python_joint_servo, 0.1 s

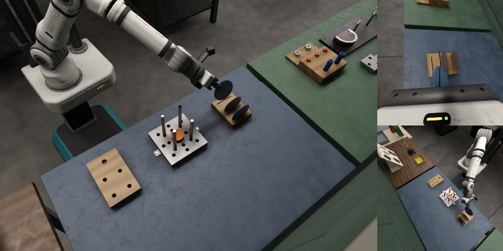R joints -29 31 91 47 30 87, 630 404 159, 31 59 -75, 95 -17 26, 1. Torso joints 455. Base. Camera 1067 -144 960, -39 37 -84, 65 76 2
arm.servo_j([-0.500, 0.534, 1.595, 0.827, 0.522, 1.521])
arm.gripper.move(0.001)
torso.move(0.455)
base.move(0.000, 0.000, 0.000)

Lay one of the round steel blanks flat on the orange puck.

arm.servo_j([-0.508, 0.431, 1.734, 0.850, 0.336, 1.441])
arm.gripper.move(0.000)
